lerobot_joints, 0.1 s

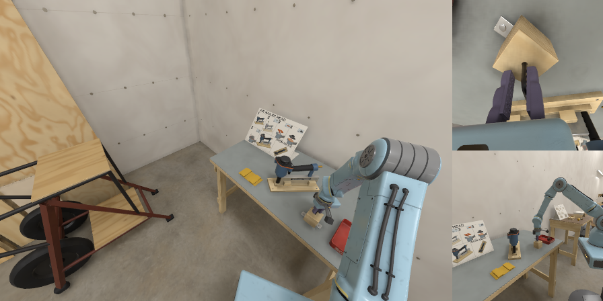R joints 10 46 2 110 -10 29 -34, 542 -68 879, 0 0 -100, -37 93 1, 18. Torso joints 583. Camera 21 214 1582, 73 27 -63, 34 -94 0
{"j1.pos": 9.6, "j2.pos": 45.8, "j3.pos": 2.0, "j4.pos": 109.6, "j5.pos": -10.3, "j6.pos": 28.7, "j7.pos": -34.4, "grip.pos": 25, "t1.pos": 583.3}

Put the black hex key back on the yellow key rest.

{"j1.pos": 9.3, "j2.pos": 45.7, "j3.pos": 1.9, "j4.pos": 109.8, "j5.pos": -10.1, "j6.pos": 28.8, "j7.pos": -34.0, "grip.pos": 25, "t1.pos": 583.3}
